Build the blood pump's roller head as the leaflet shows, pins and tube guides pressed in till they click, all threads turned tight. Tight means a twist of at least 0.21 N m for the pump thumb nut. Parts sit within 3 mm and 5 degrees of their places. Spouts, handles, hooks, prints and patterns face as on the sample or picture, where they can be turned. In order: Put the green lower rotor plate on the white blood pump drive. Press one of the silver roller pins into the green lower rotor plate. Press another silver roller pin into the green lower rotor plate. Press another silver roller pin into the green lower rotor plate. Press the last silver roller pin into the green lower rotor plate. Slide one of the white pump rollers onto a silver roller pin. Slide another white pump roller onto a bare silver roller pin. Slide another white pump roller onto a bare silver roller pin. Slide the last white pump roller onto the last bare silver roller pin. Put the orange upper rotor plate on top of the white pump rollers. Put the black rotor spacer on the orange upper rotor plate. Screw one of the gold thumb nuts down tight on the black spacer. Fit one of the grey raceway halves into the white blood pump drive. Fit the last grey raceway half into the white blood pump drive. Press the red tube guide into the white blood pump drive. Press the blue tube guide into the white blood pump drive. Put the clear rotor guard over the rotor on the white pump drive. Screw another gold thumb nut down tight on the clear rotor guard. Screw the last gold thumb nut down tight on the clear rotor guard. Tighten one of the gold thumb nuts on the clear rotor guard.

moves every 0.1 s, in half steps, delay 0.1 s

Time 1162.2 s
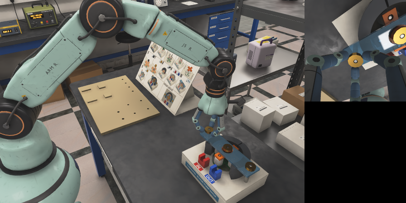C536 R548639402500600500468500405031t500477646i519513646m479512645e471537393

R500500500500388500500t500498501m499501501
R500500500500388500500i502500500
R500500500500392500500
R500500500501388501500i501500500
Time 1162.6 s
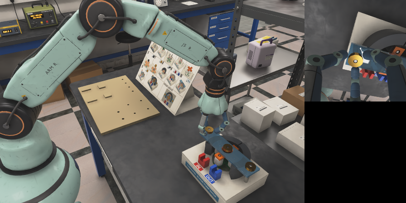C536 R548639402501600500549500413034t500475647i521513646m478513646e471537393

R500500500501390501500
R500500500500388500500
R500500500500388500500
R500500500500390500500
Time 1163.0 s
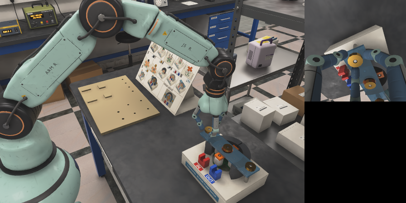C536 R548639402500600500598500478034t500475647i522513646m478513646e471537393

R500500500500390500500
R500500500500390500500
R500500500500390500500
R500500500500392500500
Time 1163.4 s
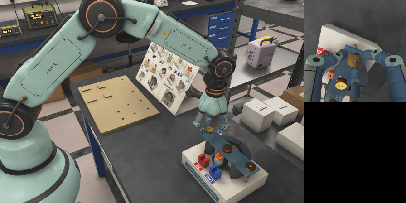C536 R548639402500600500582500557034t500475647i522513646m478513646e471537392

R500500500500388500500
R500500500500388500500
R500500500500388500500
R500500500500390500500
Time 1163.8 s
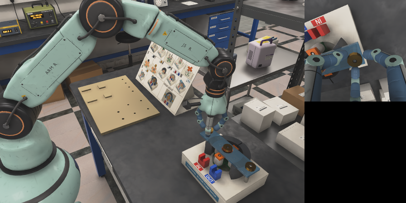C536 R548639402500600501513500599034t500475647i522513646m478513646e471537392

R500500500500388500500
R500500500499390499500
R500500500499390499500
R500500500500388500500t500505500i496497500m503498500
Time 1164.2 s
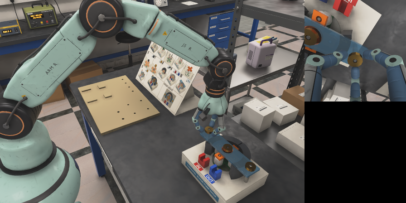C536 R548639402500600500434500575034t500475647i522513646m478513646e471537393

R500502500500390500500
R500502500500398500500t500505500m504498500
R500500500500434500500t500503500i496498500m504498500
Rt500500499i500499500m504498500
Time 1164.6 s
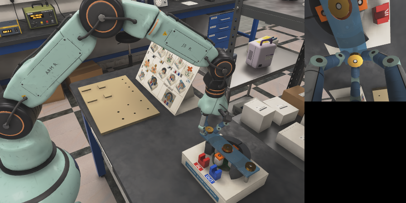C536 R548639402500600500401500516026t500479647i518511647m482511646e471537393

Rt500502499i499499499m500499500
Rt500507497i494495497m506496497
R500500500500508500500t500511496i488492494m511494494
R500500500500546500500m511494494
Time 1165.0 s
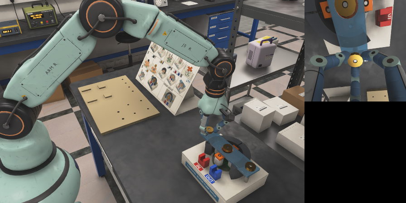C536 R548639402500600500401500517024t500480646i517511646m483510646e471537393

R500500500500588500500t500510496
R500500500500606500500m509493495
R500500500500608500500t500511495i487492493m511492494
R500500500500610500500t500512494i485491492m512491493
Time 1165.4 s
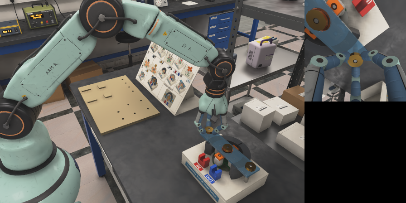C536 R548639402500600500438500578023t500480646i517510646m484511646e471537393

R500500500500612500500t500514494i484490491m514490492
R500498500500610500500
R500498500500610500500
R499500501500610500500t500513494m513489492
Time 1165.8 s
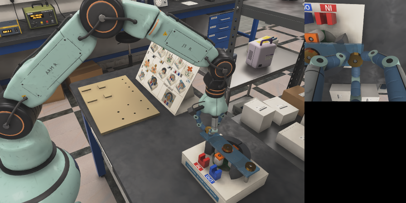C536 R548639402500600500518500598023t500481646i517510646m484511646e471538393

R499500501501610499500
R500498500501610499500
R500498500501610501500
R499500501501610501500
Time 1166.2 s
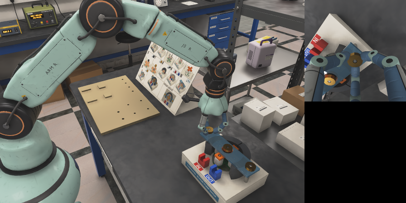C536 R548639402500600500585500553023t500480646i516510646m484510646e471538392

R499500501500610500500
R499498501500610500500
R499498501500608500500
R499500501500610500500
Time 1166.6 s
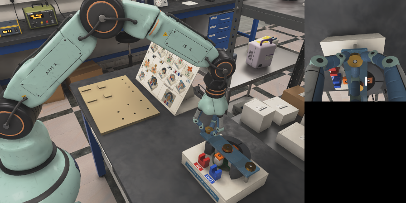C536 R548639402500600500596500473023t500481646i516511646m483510646e471538392

R499500501500612500500
R499498501500612500500
R499498501500610500500
R499500501500610500500
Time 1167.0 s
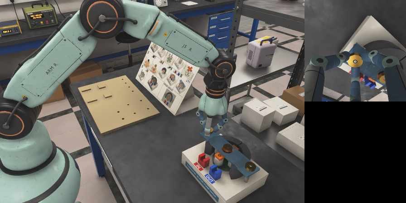C536 R548639402500600500544500410023t500481646i516511646m484510646e471538392

R499500501500610500500
R500498503499610499500
R500498503499610499500
R499498501500610500500
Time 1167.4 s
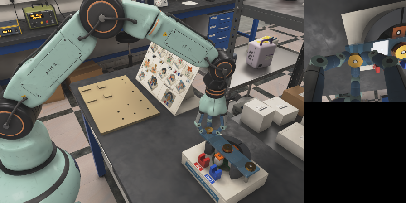C536 R548639402500600500463500407023t500481646i517511646m484510646e471537393

R500498500500610500500t500510496i489492494m510491494
R501500501500608500500t500504499i496497499m503497499
R501498501500596500500t500499500i501501500m499501500
R500498500500518500500t500497500i502502500m497501500
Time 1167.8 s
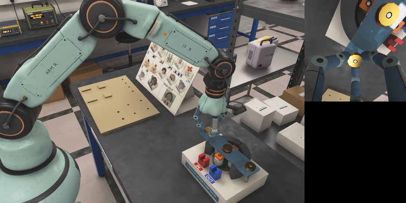C536 R548639402500600500408500462025t500480647i518511647m483511646e471538393

R500498500500434500500t500496499i503502499m496501499
R500498500500398500500
R500498500500390500500m499501500
R500500500500390500500m499501501
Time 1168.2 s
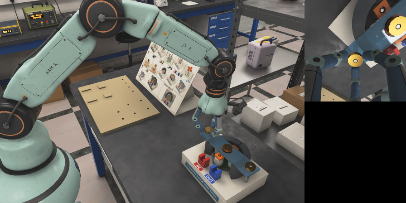C536 R548639402500600500449500414032t500476646i521513646m480512645e471537393

R500500500500390500500t500499501i501500501
R500500500500390500500m499500501
R500500500500388500500
R500500500500388500500m499500500
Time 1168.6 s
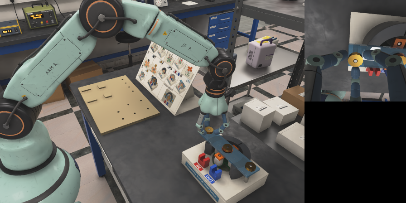C536 R548639402500600500530500404034t500475647i522513647m479513647e471537393

R500500500500388500500
R500500500500390500500
R500500500500390500500
R500500500500392500500
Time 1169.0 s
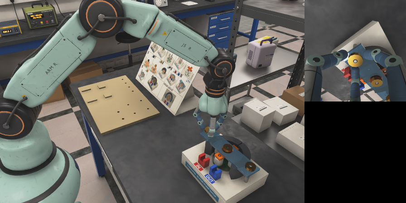C536 R548639402501600500591500459034t500475647i522513647m478513646e471537393

R500500500500392500500
R500500500500390500500
R500500500500390500500
R500500500499390501500
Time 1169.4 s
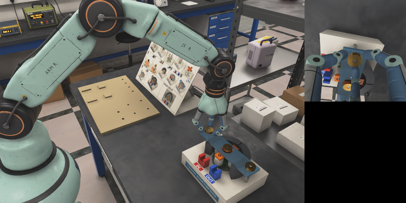C536 R548639402501600500592499539034t500475647i522513647m478513646e471537392

R500500500499388501500
R500500500500390500500
R500500500500388500500
R500500500500390500500
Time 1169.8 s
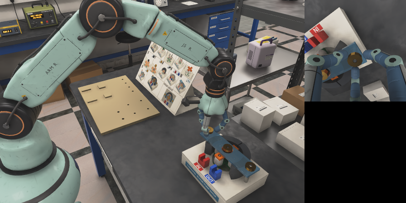C536 R548639402500600500533500595034t500475647i522513647m478513646e471537392

R500500500500388500500
R500500500500388500500
R500500500500388500500
R500500500500390500500
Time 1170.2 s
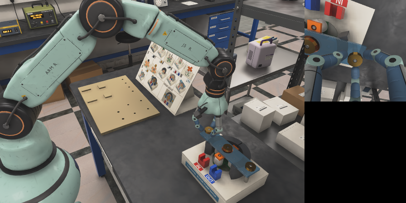C536 R548639402500600500450500587034t500475647i522513647m478513646e471537392

R500502500500392500500t500506500i496497500m504498500
R500502500500390500500
R500502500500398500500t500506500i495497500m504498500
R500502500500438500500t500501500i495497500m504497500
